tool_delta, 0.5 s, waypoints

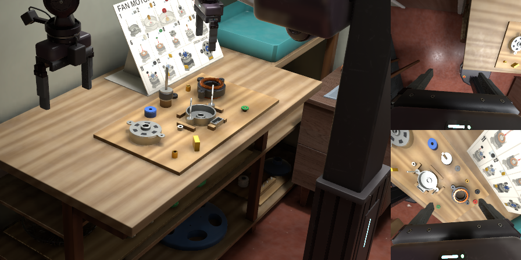R 72 741 1823, 0 100 0, -30 0 95, 110. L -231 622 1200, 0 100 0, 57 0 82, 110. Base. Camera 953, 3 50 86, 100 -6 0

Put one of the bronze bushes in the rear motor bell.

R530477511500500469500 L500500500500500500500 B500500500
